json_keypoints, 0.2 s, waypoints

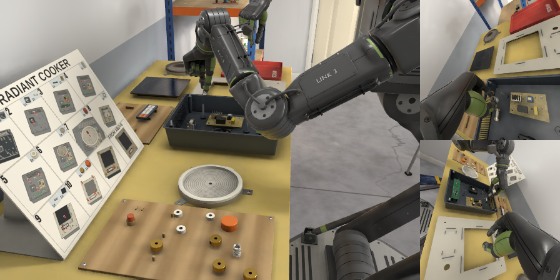R 383 -323 195, 1 1 -100, 53 85 1, 6, tips 15 32 125, 16 61 125, 6 43 74, -10 41 66, -22 39 59. L 503 -59 124, 0 1 -100, -57 82 1, 3, tips 15 -33 124, 16 -58 126, 6 -45 63, -10 -42 56, -22 -41 51. Base. Camera 293 965 506, 16 -87 -47, -98 -18 0
{"right": {"points": [382.6, -323.5, 315.1, 376.6, -333.5, 195.0, 390.2, -311.7, 195.2], "thumb": [14.8, 31.7, 124.6], "index": [15.5, 61.3, 125.4], "middle": [6.4, 43.4, 74.4], "ring": [-9.9, 40.5, 66.0], "little": [-21.6, 39.2, 59.5]}, "left": {"points": [503.0, -60.3, 243.9, 496.2, -49.6, 124.0, 509.3, -68.7, 123.8], "thumb": [15.4, -33.2, 124.0], "index": [15.8, -57.8, 125.6], "middle": [6.4, -45.0, 63.1], "ring": [-10.4, -41.8, 56.1], "little": [-21.8, -41.4, 51.1]}, "base": [0.0, 0.0, 0.000]}

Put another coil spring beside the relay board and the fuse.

{"right": {"points": [382.3, -324.0, 315.0, 376.7, -333.6, 194.8, 390.4, -311.8, 195.2], "thumb": [15.0, 31.9, 124.4], "index": [15.4, 61.7, 125.5], "middle": [6.4, 43.3, 74.4], "ring": [-10.0, 40.5, 66.1], "little": [-21.4, 39.3, 59.5]}, "left": {"points": [513.4, -85.8, 222.4, 508.1, -77.2, 102.4, 519.5, -93.6, 102.4], "thumb": [15.7, -42.1, 122.0], "index": [16.9, -49.2, 122.9], "middle": [6.4, -45.0, 62.9], "ring": [-10.2, -41.7, 56.2], "little": [-21.2, -40.9, 51.4]}, "base": [0.4, 0.3, 0.000]}
